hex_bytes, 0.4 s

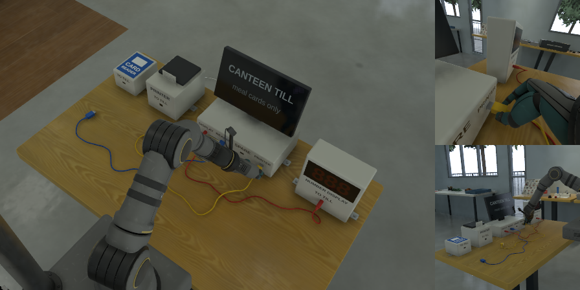R 167 1115 748, 37 82 45, 77 0 -64, 7, tips 13 24 104, 13 49 106, 6 38 54. Base. Camera 1913, 3 80 60, 100 -4 0

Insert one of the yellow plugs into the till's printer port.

8147F58177C6852868FFF81A8FE76C83A71475A800800800800800800
